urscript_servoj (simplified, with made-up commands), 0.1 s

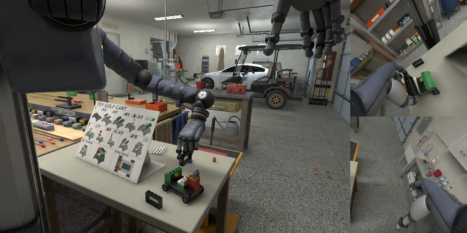R joints -2 116 12 130 87 -54 53, 442 -316 485, 0 0 -100, 100 0 0, 96, tips 15 -12 123, 21 106 124, 4 106 125, -13 107 122, -28 104 102. L joints 52 19 -79 80 93 -82 -92, 395 14 134, -1 1 -100, 83 55 0, 38, tips 16 -10 125, 16 -82 126, 7 -45 63, -10 -43 56, -22 -42 50. Torso joints 927. Base. Camera 83 -595 458, 39 89 -25, 92 -40 1
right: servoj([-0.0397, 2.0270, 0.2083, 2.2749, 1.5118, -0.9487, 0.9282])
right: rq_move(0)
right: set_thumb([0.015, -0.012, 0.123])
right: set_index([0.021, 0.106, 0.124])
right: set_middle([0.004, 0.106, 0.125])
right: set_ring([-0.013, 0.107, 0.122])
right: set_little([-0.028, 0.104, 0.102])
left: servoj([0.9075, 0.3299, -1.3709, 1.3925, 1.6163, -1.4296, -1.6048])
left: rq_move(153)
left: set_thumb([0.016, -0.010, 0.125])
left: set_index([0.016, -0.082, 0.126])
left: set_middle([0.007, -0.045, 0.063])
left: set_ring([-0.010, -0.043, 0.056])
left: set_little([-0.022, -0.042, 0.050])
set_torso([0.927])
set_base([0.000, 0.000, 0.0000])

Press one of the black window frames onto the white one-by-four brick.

right: servoj([-0.0415, 2.0284, 0.2099, 2.2760, 1.5112, -0.9476, 0.9310])
left: servoj([0.9653, 0.2437, -1.4747, 1.3220, 1.6755, -1.4051, -1.6680])
left: rq_move(193)
left: set_thumb([0.018, -0.041, 0.120])
left: set_index([0.018, -0.052, 0.119])
left: set_middle([0.007, -0.045, 0.062])
left: set_little([-0.021, -0.042, 0.050])
set_base([0.000, 0.000, -0.0003])
